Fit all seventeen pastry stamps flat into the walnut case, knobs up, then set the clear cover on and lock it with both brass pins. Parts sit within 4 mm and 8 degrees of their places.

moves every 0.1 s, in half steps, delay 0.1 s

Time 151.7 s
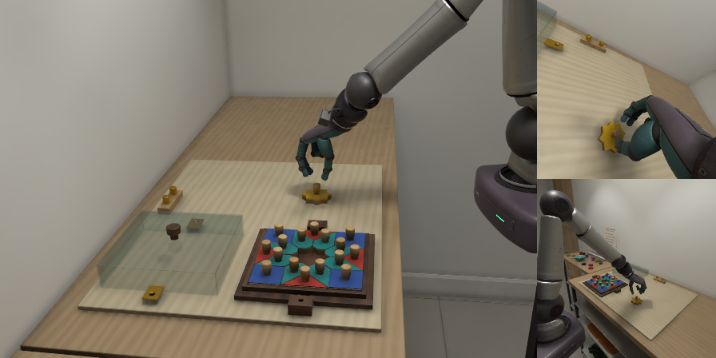C523 R522638572500600500424500565032t515524624i524570625m507570625r490540566l479539560e607524539

R501502502
hold
hold
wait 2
R503514500t500505500i500495500m499496500
R503528500e474508494
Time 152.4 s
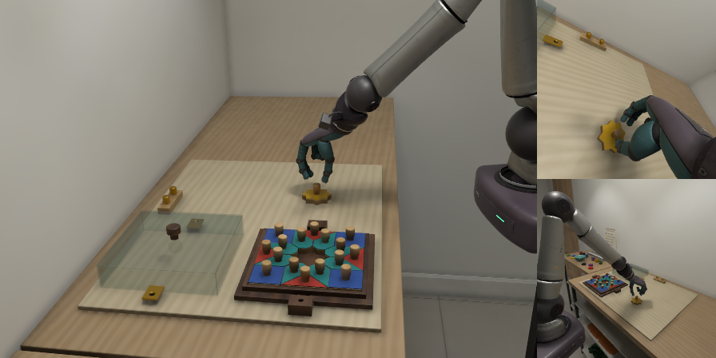C523 R522639572500600500424500565031t515524624i524570625m507570625r490540566l479539560e605525539

R503534500t500505500i500495500m500496500e469510490
R502528503t500505500i500495500m500496500e473510490
R504518502t500504500i500495500m500496500
Rt500504500i500495500m500496500
Rt500505500i500495500m500496500
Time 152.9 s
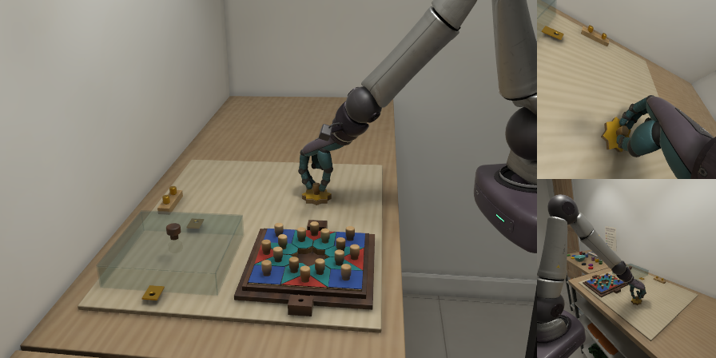C523 R522645572500600500424500565016t515531625i524562625m506563625r490540566l479539560e600526537

Rt500505500i500495500m500496500
Rt500500499i500499500m500496501
Rt500503499i499498499m500499500
Rt501508497i499496498m500499498r500500499l500500499
Rt501511497i499495498m500498498r500500497l500500497
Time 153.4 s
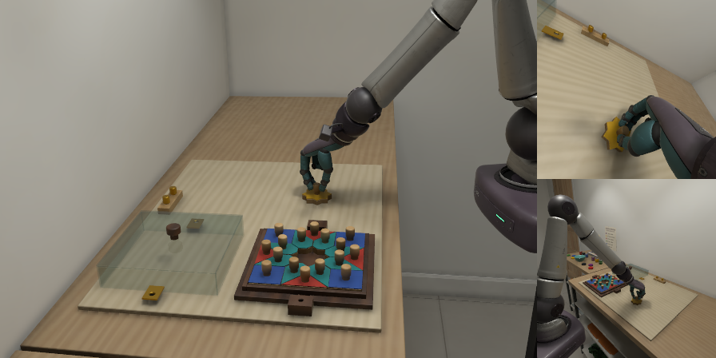C523 R523645572500600500424500565012t515533625i524559626m506560626r490540566l479539560e600526536

Rl501500497
R500484500r500500497
R500458497m500496499r500500497l501501498
R498430477500494500500l500500498
R497408443500484500500m500496498r500500497l500500498
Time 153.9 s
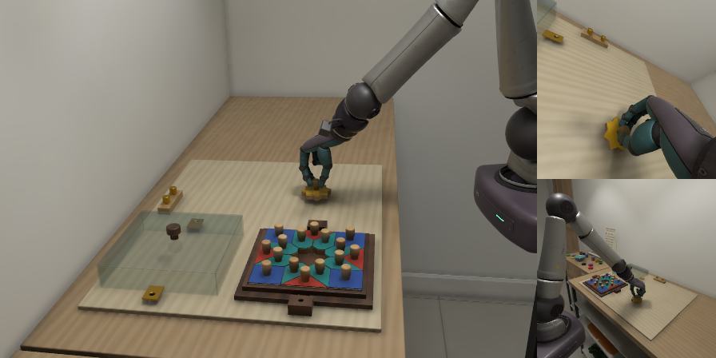C523 R522641572500600500424500565010t515534624i524559625m506560625r490540561l479540556e602525538

R490410404500474500500i499494499l500500498
R487430372500468500500t501509498r500501497l500501498
R486458353500464500500
R485480344500460500500r500501498l500501498
R483492342500460500500t502510497i498495498r500501498
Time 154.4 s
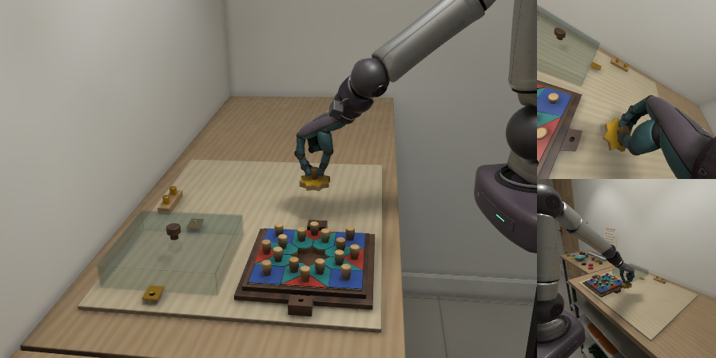C523 R519626547500600500412500547010t515534624i524558626m506560625r490541558l478540553e616521540

R485498341500460500500t502511496i498494497m500495498l500501499
R485498341498460501500r500501499l500501499
R486500343498460501500r500502499
R487514357498462501500t502511497
R489540380498468501500
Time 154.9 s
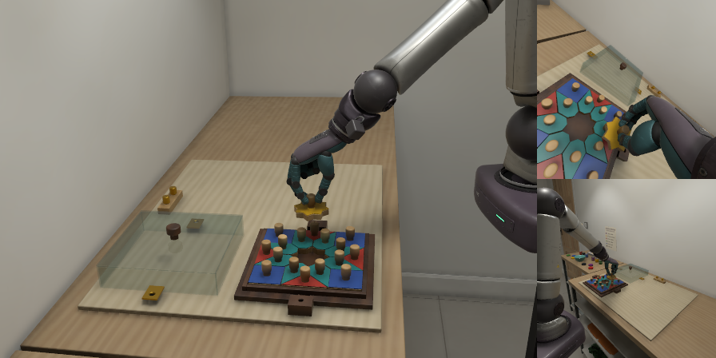C523 R515625511500600501402500518010t515535624i524559625m507560625r490543556l478542551e612523535

R492560417497478500500
R499566457
R501550487
hold
hold
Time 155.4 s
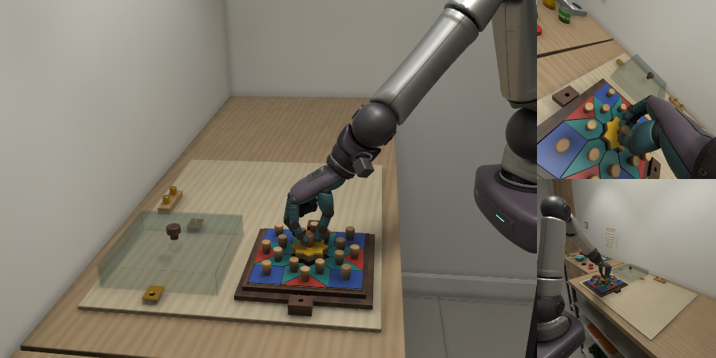C523 R513637496500600500400500505010t515535624i524559625m507560625r490543556l478542551e602527527

hold
R502500503
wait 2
R504502502498504501500
R504508502
R504514502498504501500
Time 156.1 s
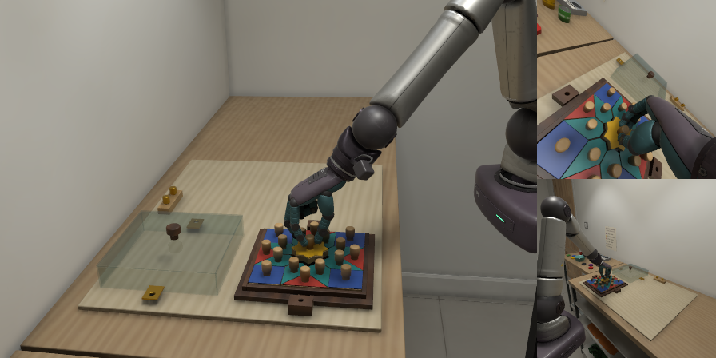C523 R513638497500600499400500506010t515535624i524559625m507560625r490543556l478542551e601527526

R502518503
R501518502
R501514502
R501508502
hold
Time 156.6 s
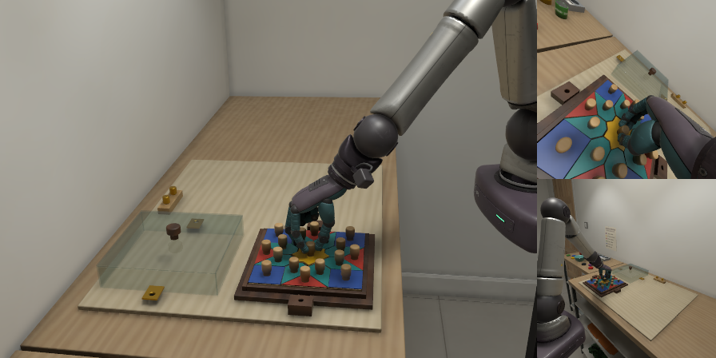C523 R514642496499600499400500508010t515535624i524559625m507560625r490543556l478542551e600528523

hold
Rt501508498i499495499m499496499
Rt500503499i500498499m500499499
R502498503t500499500i500501500m500501500
R502494503t500497500i500503500m501504500
R500472503t500495500i500505500m500505500
R491448504t500484499i500517499m500516500r500498504l501498504
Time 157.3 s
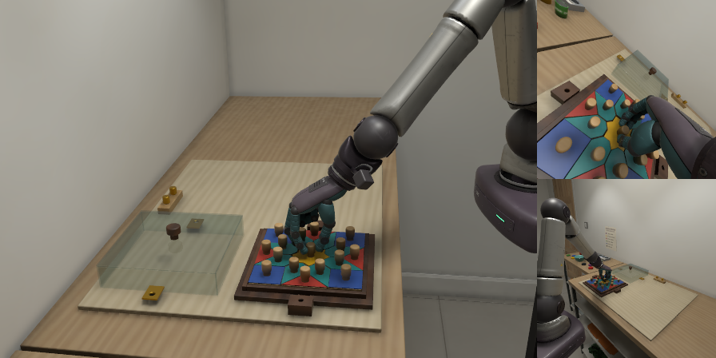C523 R514642497499600499400500508015t515532624i524561625m507562625r490543556l478542551e600529523

R457428509t500487500i500514500m500512501l500499503
R420424515500498500500r500498507l501498506
R385438521500496500500r500499504l500499503e440522540
R364458526500496500500r500500504l500500503e415538536
R353476528500496500500r500500502l500500502
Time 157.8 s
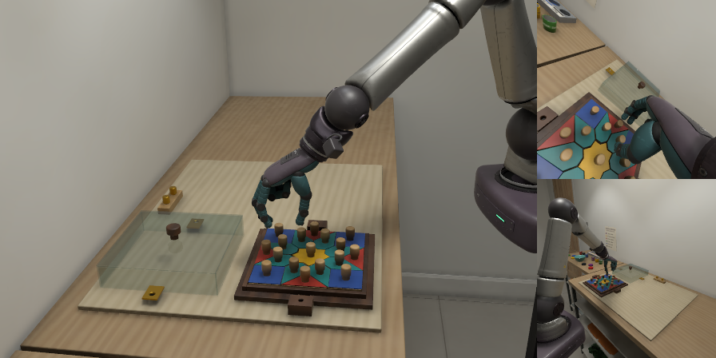C523 R498628499500600499400500506042t515518624i524576625m507575626r490541563l478539557e597528531

R352488530500496500500r500500502
R352496530501496502500r500500502
R353502528501496502500l501500501
R364508526501496502500
R379512523501496502500r500499501
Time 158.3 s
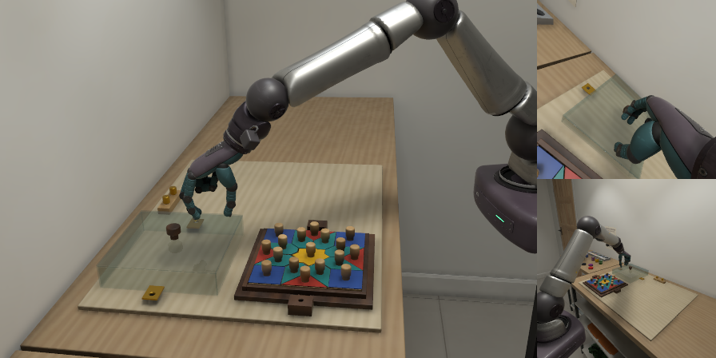C523 R468626505501600500400501503042t515518624i524576625m507575626r490541565l478539559e574544536

R410520518l500500501
R440524513
R470518506
hold
hold
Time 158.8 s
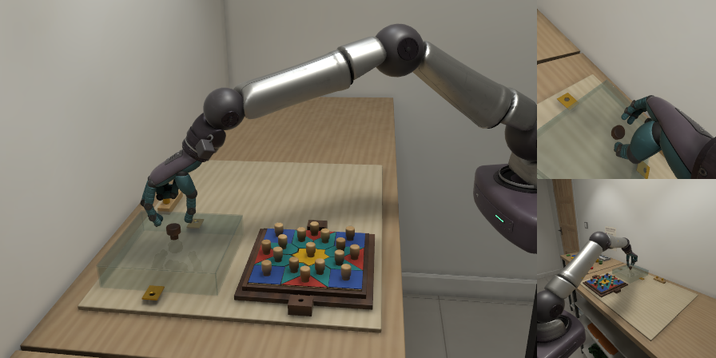C523 R448631509500600500400500502042t515518624i524576625m507575626r490540567l479539560e559561537

hold
hold
R503518500t500505500i500495500m500494500
R502538503
R502544503t500505500i500495500m500494500
R502534503t500504500i500495500m500494500
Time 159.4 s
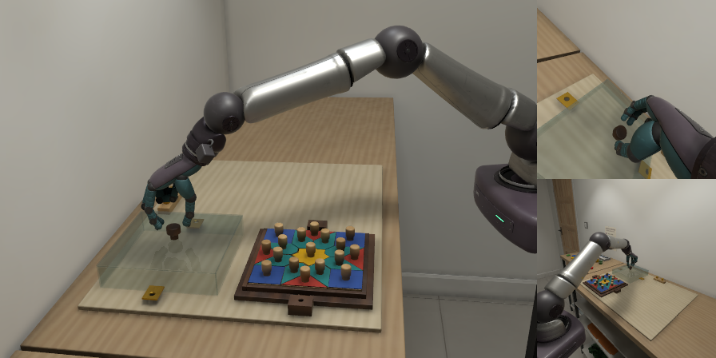C523 R448634509500600501400500502035t515522624i524572625m507571626r490540567l479539560e559562537

Rt500504500i500495500m500494500
R503506500t500504500i500495500m500494500
Rt500505500i500495500m500494500
Rt500505500i500495500m500494500
Rt500500499i500495500m500499499
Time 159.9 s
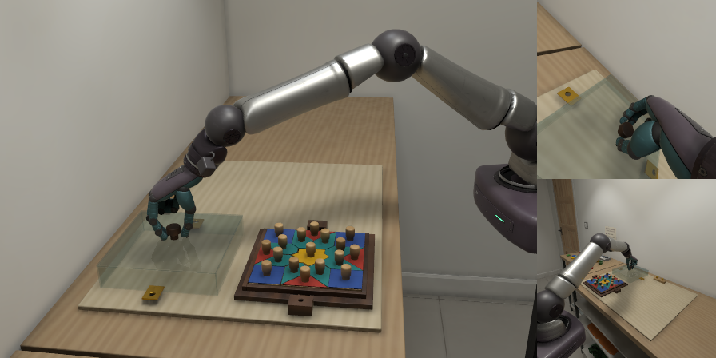C523 R448639509500600500400500502021t515527625i524564625m507562626r490540567l479539560e558563536

Rt500502500i499499500m500498499
Rt501508498i499498499m499496498r500500499l500500499
R502494503t501514497i499496498m499493497r500500497l500500497
R502478503t502517496i499493498m499491497
R504454502t501515496i499493498r500500497l501500497
